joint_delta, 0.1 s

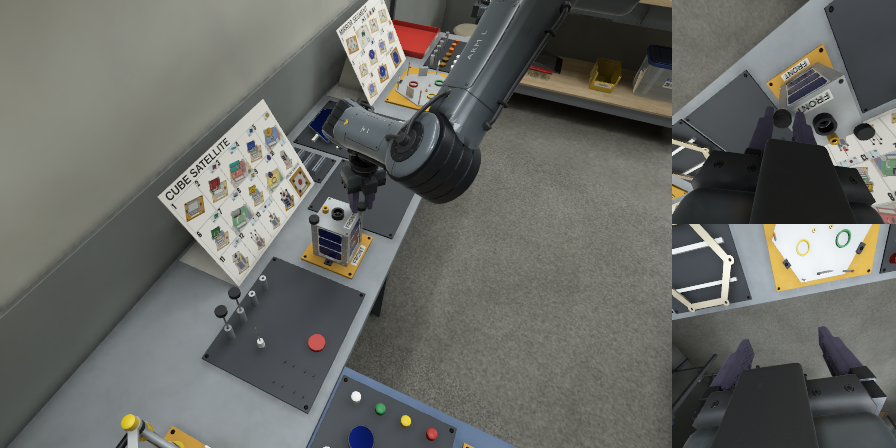R joints -18 102 -44 129 -29 -23 112, 170 -440 278, 0 0 -100, 0 -100 0, 94. L joints 12 51 -54 103 -62 -46 -109, 279 269 152, 0 0 -100, 70 71 0, 30. Torso joints 770. Base. Camera 55 901 862, 27 -59 -76, -91 -42 0

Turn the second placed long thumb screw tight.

R500499500500500500500500 L466486549499485484727500
